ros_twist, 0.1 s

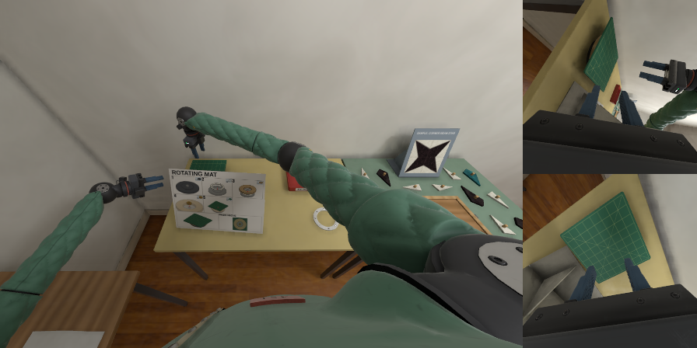R 897 128 196, 1 0 -100, 86 -51 1, 52. L 780 328 151, 41 -83 -38, 11 -37 92, 36. Base. Head -14 48. Camera 139 -13 814, 64 -17 -75, -25 -97 1

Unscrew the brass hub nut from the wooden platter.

right_twist: {linear: {x: 0.008, y: -0.001, z: -0.007}, angular: {x: 0.00, y: 0.00, z: 0.00}}
right_gripper: {position: 0.052}
left_twist: {linear: {x: 0.081, y: -0.083, z: -0.193}, angular: {x: 0.01, y: 0.23, z: -0.10}}
left_gripper: {position: 0.036}
cmd_vel: {linear: {x: 0.000, y: 0.000}, angular: {z: 0.00}}
head: {pan: 0.00, tilt: 0.00}
